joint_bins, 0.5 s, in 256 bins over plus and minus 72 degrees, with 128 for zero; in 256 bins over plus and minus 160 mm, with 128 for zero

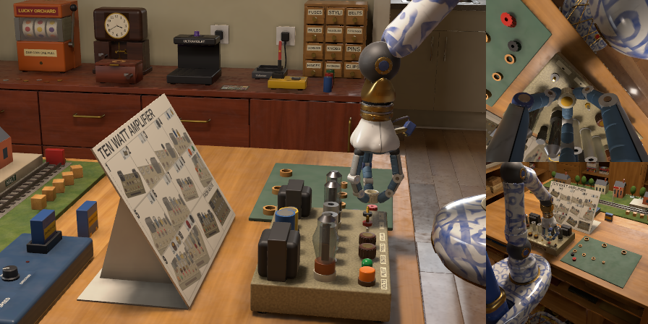R joints 9 3 20 136 -2 40 -93, 349 54 112, 1 -1 -100, -27 96 -1, 20, tips 0 -18 146, 16 10 146, -15 9 146. Torso joints 510. Base. Camera 341 1435 594, 17 -94 -30, -98 -18 0

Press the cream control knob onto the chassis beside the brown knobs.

113 138 136 122 120 126 155 10 128 128 128 128 128 128 128 128 128 128 128 128 128
